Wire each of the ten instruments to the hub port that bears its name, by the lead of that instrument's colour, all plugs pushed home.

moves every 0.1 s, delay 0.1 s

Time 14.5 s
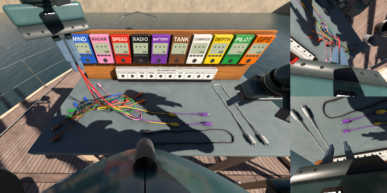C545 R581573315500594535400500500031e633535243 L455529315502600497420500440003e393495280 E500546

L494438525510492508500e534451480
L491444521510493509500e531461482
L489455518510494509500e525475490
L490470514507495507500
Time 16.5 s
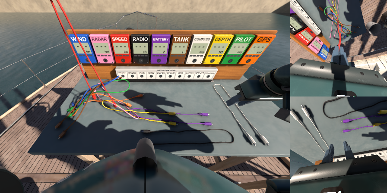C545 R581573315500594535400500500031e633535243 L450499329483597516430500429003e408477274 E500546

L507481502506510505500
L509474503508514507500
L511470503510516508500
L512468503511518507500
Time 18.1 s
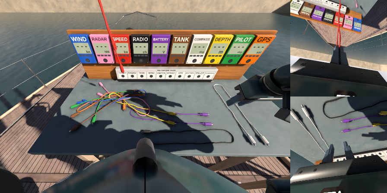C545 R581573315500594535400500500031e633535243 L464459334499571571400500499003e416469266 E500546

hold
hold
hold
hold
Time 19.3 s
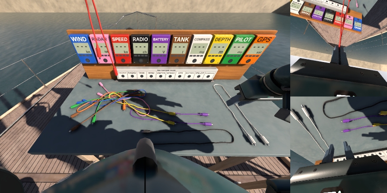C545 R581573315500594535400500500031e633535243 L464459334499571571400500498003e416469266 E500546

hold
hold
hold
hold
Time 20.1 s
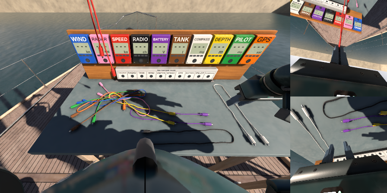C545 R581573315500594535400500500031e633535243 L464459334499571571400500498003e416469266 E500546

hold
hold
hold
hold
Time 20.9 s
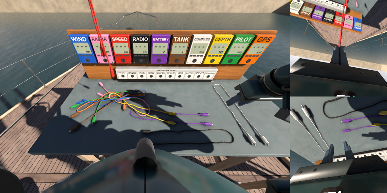C545 R581573315500594535400500500031e633535243 L464459334499571571400500498003e416469266 E500546

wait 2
L499503497500501500500
L497506493
L492512487500502500500
L489518482500504500500
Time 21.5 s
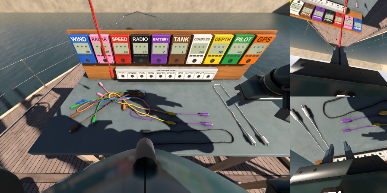C545 R581573315500594535400500500031e633535243 L463461332499571571400500499003e411471265 E500546

L486524477500505500500
L485528475500505500500
L484529473499505500500
L484529473499505500500e467520485
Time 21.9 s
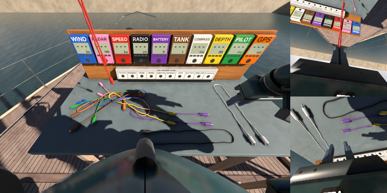C545 R581573315500594535400500500031e633535243 L458471322504570571400500506003e397478260 E500546

L484528473499505500500e469522487
L484529473499505500500e470526494
L484529473499505500500e472528495
L484528474500505500500
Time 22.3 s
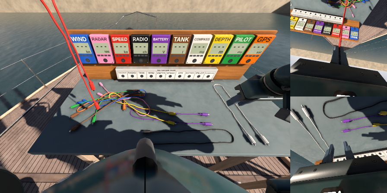C545 R581573315500594535400500500031e633535243 L451483311510571570401500513003e384488256 E500546

L486525475500505500500
L488521479500504500500
L491516485499503500500
L495511491
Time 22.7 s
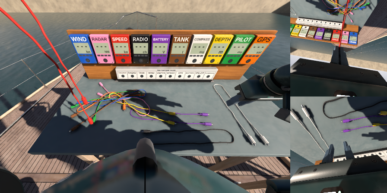C545 R581573315500594535400500500031e633535243 L445493301514570570402500520003e376498252 E500546

L499511496494501501500e500504507
L502514499490500503500
L504517501487500503500
L505518500486500503500
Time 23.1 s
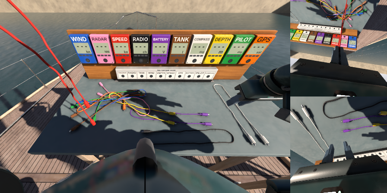C545 R581573315500594535400500500031e633535243 L445498300513577562402500521003e377498255 E500546

L504519499485500503500
L504519500485500503500
L504519500486500503500e506494507
L505518500486500503500e507493507
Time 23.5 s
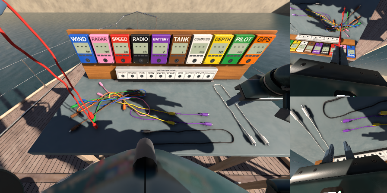C545 R581573315500594535400500500031e633535243 L447506299510589545402500521003e379496259 E500546

L505518500486500503500e507495509
L504519500486500503500
L504518500486500503500
L505516500488500502500
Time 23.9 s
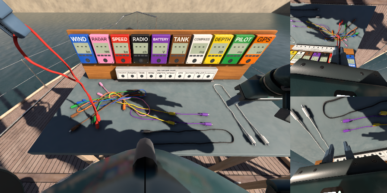C545 R581573315500594535400500500031e633535243 L448514299505596526402500521003e382495264 E500546

L511512500493500501500
L520509500497500501500
L536511499e521483513
L551516498e530478518
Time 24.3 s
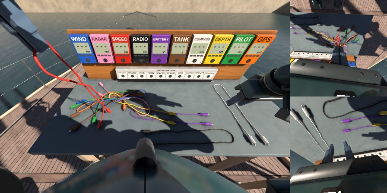C545 R581573315500594535400500500031e633535243 L455518299503599517402500521003e388491269 E500546

L559523498e537478522
L560529498e542483527
L559534498e545490530
L557538498e547494530
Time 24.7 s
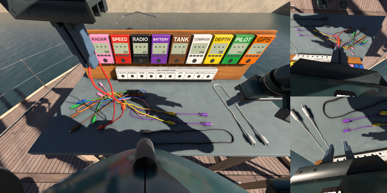C545 R581573315500594535400500500031e633535243 L478529298502599517402499521003e405484280 E500546

L555541499e549496526
L552544499e550498524
L549547499e551503522
L546550499e551507520
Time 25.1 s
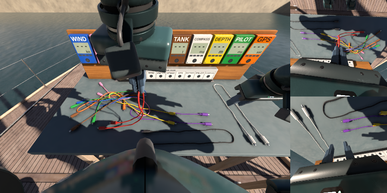C545 R581573315500594535400500500031e633535243 L500546298502599516402499521003e426483290 E500546

L543552499e551512518
L541554499e551515517
L538556500e550520515
L535558500e548524512
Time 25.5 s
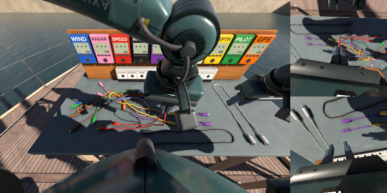C545 R581573315500594535400500500031e633535243 L517568297503599516402499521003e448489297 E500546

L531560500e546528510
L527560500e543530508
L521554500
L515545500e525529506
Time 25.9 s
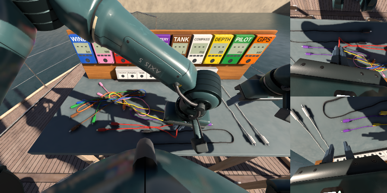C545 R581573315500594535400500500031e633535243 L529593296503599516402499521003e466501301 E500546

L508526501e512520505
L503510501e503509503
L500501501
hold
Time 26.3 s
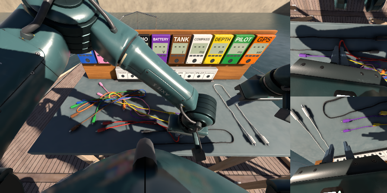C545 R581573315500594535400500500031e633535243 L532602296504599517402500521003e469506302 E500546

hold
hold
hold
L500499501
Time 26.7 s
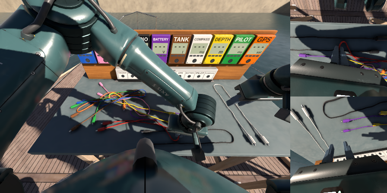C545 R581573315500594535400500500031e633535243 L532602296503599517402500521003e469506302 E500546

hold
hold
hold
L501506500e501506502
L502511500500500500528e503512504
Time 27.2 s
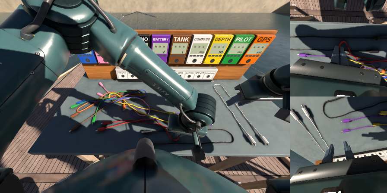C545 R581573315500594535400500500031e633535243 L532602297504599517402500521003e469507302 E500546

L502510499e503510503
Le501504501
hold
hold
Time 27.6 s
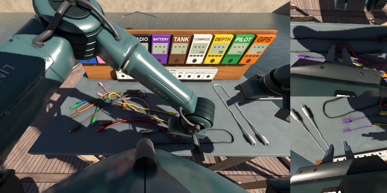C545 R581573315500594535400500500031e633535243 L533605296504599517402500521031e469509303 E500546

hold
L500499500
L500493500e495502503
L500486500e490504506
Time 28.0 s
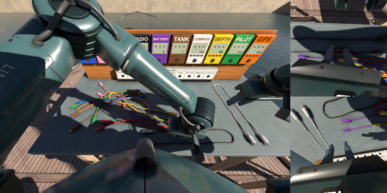C545 R581573315500594535400500500031e633535243 L533603296503599517402500521031e469509303 E500546

L500474500e487496504
L500463500
L500461500
L500466500
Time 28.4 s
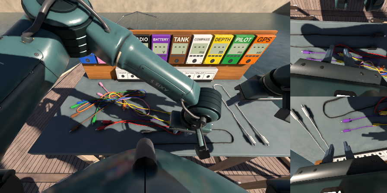C545 R581573315500594535400500500031e633535243 L533593296504599517402500521031e464506304 E500546

L500477500
L500486500
L500493500
hold
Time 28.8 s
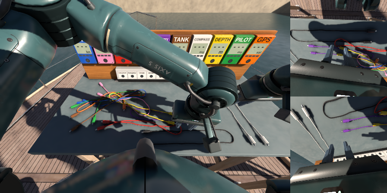C545 R581573315500594535400500500031e633535243 L533584296504599517402500521031e462503303 E500546

hold
hold
L491500502500499500489
L479500504500498500500
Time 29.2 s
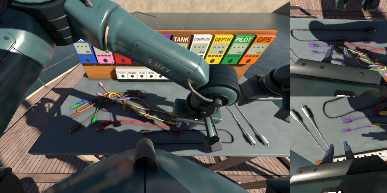C545 R581573315500594535400500500031e633535243 L532583297503599517402500520027e461503303 E500546

L460498508501497500500
L444498511501496500500
L434497513501495500500e437488498
L430497513500495500500
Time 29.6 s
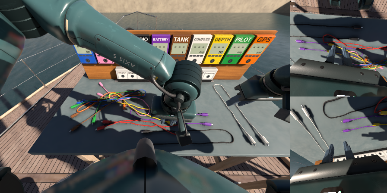C545 R581573315500594535400500500031e633535243 L511583301503598518401500515020e441499304 E500546

L430497512500495500500
L429497513501494500500
L429497513501494501500e428503474
L429497513501495501500e430506466
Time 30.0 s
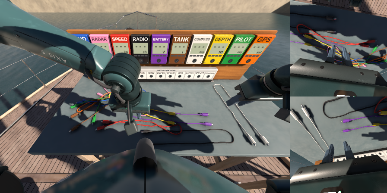C545 R581573315500594535400500500031e633535243 L482581306502598519400501507020e411499297 E500546

L429497514501495501500e431512460
L429497514501494501500e435519455
L429497514500494501500e441525450
L429497513500495501500e447530446
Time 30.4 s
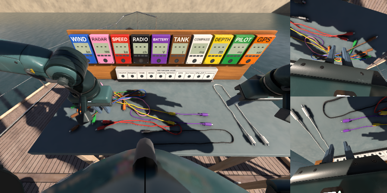C545 R581573315500594535400500500031e633535243 L453580312501598520400501500020e383507278 E500546

L429497514501495501500e454540446
L428497514501494501500
L427497514501494501500
L427497514501494501500
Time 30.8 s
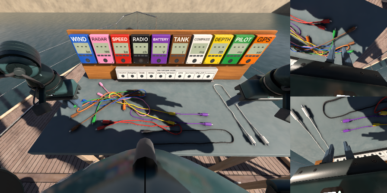C545 R581573315500594535400500500031e633535243 L424579317499598522400501492020e368523256 E500546

L428497514501495501500
L428497514501495502500
L428497514501494502500
L427496514501494501500
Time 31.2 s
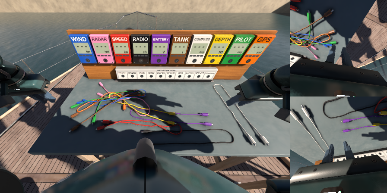C545 R581573315500594535400500500031e633535243 L396578323497597523401501485020e364534243 E500546

L427496514501494501500
L430497513501495501500
L438497512501495501500
L448497510501496501500
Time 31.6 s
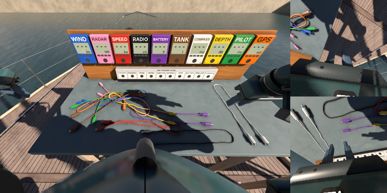C545 R581573315500594535400500500031e633535243 L368576328496597524403501477020e364535240 E500546

L464497508501497502500
L477498505
L489499503
hold
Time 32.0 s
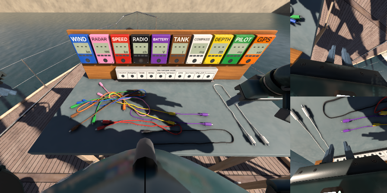C545 R581573315500594535400500500031e633535243 L357576330494597524403500475020e364534242 E500546

hold
hold
B499499500
B499495500
B500490500
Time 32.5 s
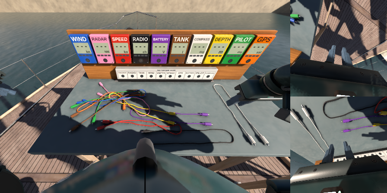C545 R582573315500594535400500500031e634535243 L357576330493597525403500475020e364534242 E500546

B500484500
B500479500
B500475500
B500471500
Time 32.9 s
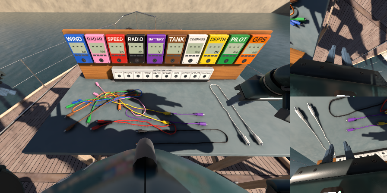C545 R581573315500594535400500500031e633535244 L357576330493597525403500475020e364534242 E500546

B500468500
B500465500
B500463500
B500461500
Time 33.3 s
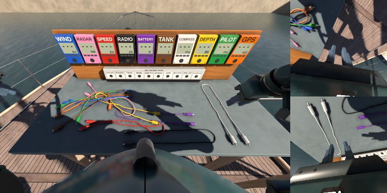C545 R581573315500594535400500500031e633535243 L357576330493597525403500475020e364534242 E500546

B500461500
B500462499
B500464499
B500466500
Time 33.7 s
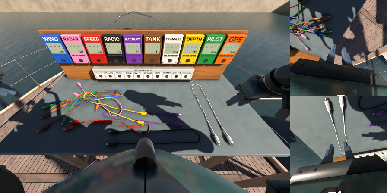C545 R581573315500594535400500500031e633535243 L357576330493597525403500475020e364534242 E500546

B500468500
B500471500
B500476500
B500481500
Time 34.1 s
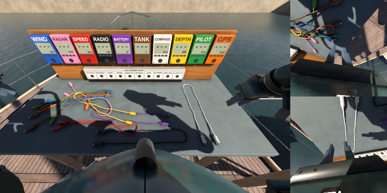C545 R581573315500594535400500500031e632535243 L357575330493597525403499475020e363534242 E500546

B500486500
B500491500
hold
hold
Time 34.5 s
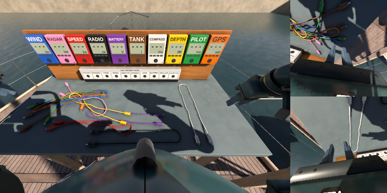C545 R581573315500594535400500500031e633535243 L357576330493597525403499475020e364534242 E500546

hold
L500509499
L501520499
L500533498
